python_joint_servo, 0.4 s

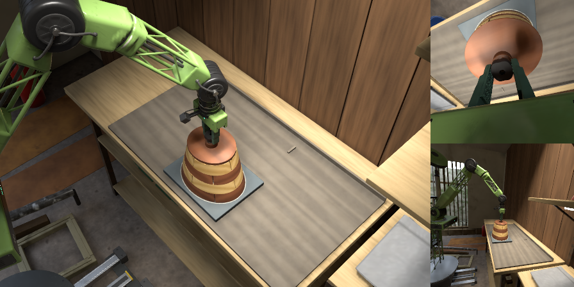R joints 6 36 102 0 42 164, 840 -88 229, 0 0 -100, -17 99 0, 35. Torso joints 706. Base. Camera 430 -975 1372, 28 58 -77, 89 -45 -2
arm.servo_j([0.112, 0.624, 1.779, -0.001, 0.739, 2.858])
arm.gripper.move(0.035)
torso.move(0.706)
base.move(0.000, 0.000, 0.000)

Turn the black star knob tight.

arm.servo_j([0.112, 0.622, 1.778, -0.001, 0.743, 2.858])
arm.gripper.move(0.051)
